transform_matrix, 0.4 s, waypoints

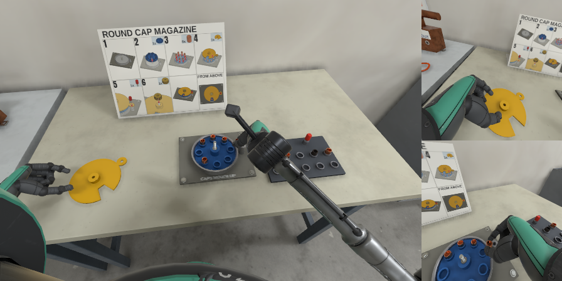R 471 28 79, 23 49 -84, 90 -43 0, 4, tips 15 32 125, 16 59 126, 6 44 66, -10 42 59, -22 41 53. L 248 458 64, 50 -51 -70, -71 -71 1, 27, tips 15 -18 125, 15 -76 126, 6 -43 74, -10 -40 66, -21 -39 60. Base. Head 13 49. Camera 93 19 532, 61 15 -78, 23 -97 -1
right matrix: 0.364 0.902 0.234 0.471 0.757 -0.433 0.489 0.028 0.542 0.000 -0.840 0.079; gripper: 0.004; thumb: 0.015 0.032 0.125; index: 0.016 0.059 0.126; middle: 0.006 0.044 0.066; ring: -0.010 0.042 0.059; little: -0.022 0.041 0.053
left matrix: 0.503 -0.707 0.498 0.248 -0.493 -0.708 -0.506 0.458 0.710 0.009 -0.705 0.064; gripper: 0.027; thumb: 0.015 -0.018 0.125; index: 0.015 -0.076 0.126; middle: 0.006 -0.043 0.074; ring: -0.010 -0.040 0.066; little: -0.021 -0.039 0.060
base: 0.000 0.000 0.000
head: 0.235 0.848

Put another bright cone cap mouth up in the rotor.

right matrix: 0.360 0.903 0.236 0.468 0.757 -0.430 0.492 0.045 0.546 0.001 -0.838 0.065; gripper: 0.000; thumb: 0.016 0.038 0.123; index: 0.017 0.053 0.125; ring: -0.010 0.042 0.058; little: -0.021 0.041 0.053
left matrix: 0.503 -0.707 0.498 0.247 -0.493 -0.707 -0.506 0.457 0.710 0.009 -0.704 0.064; middle: 0.007 -0.043 0.074; little: -0.021 -0.040 0.060
